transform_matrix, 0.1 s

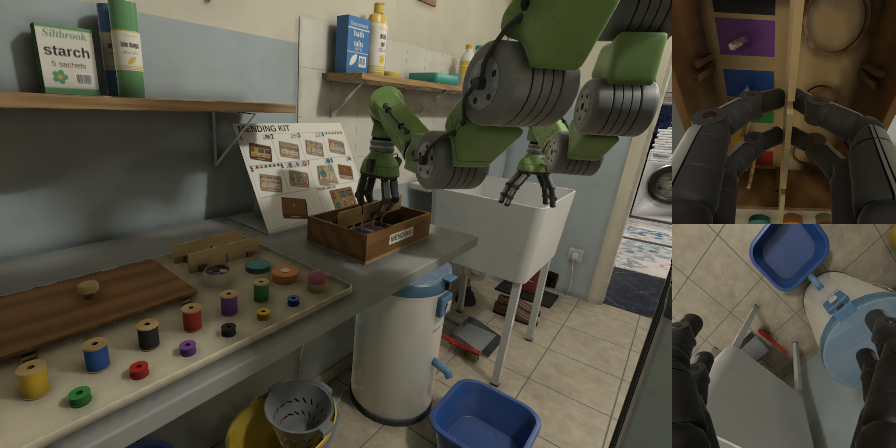R 292 -583 62, 0 0 -100, 68 73 0, 126, tips 18 -74 147, 18 74 147, -18 74 147, -18 -74 147. L 501 -61 72, 0 5 -100, -100 -2 0, 0, tips 18 10 145, 18 -5 144, -18 -6 144, -18 9 145. Base. Camera -32 688 331, 63 -71 -31, -74 -67 5
right matrix: -0.729 0.685 0.000 0.292 0.685 0.729 0.003 -0.583 0.002 0.002 -1.000 0.062; gripper: 0.126; thumb: 0.018 -0.074 0.147; index: 0.018 0.074 0.147; middle: -0.018 0.074 0.147; ring: -0.018 -0.074 0.147
left matrix: 0.020 -1.000 0.004 0.501 -0.999 -0.020 0.046 -0.061 -0.046 -0.005 -0.999 0.072; gripper: 0.000; thumb: 0.018 0.010 0.145; index: 0.018 -0.005 0.144; middle: -0.018 -0.006 0.144; ring: -0.018 0.009 0.145
base: 0.000 0.000 0.000

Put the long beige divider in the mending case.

right matrix: -0.729 0.685 0.000 0.292 0.685 0.729 0.004 -0.584 0.003 0.002 -1.000 0.061
left matrix: 0.020 -1.000 0.005 0.501 -0.999 -0.020 0.047 -0.062 -0.047 -0.006 -0.999 0.060; thumb: 0.018 0.001 0.141; index: 0.018 0.006 0.139; middle: -0.018 0.007 0.138; ring: -0.018 -0.007 0.137
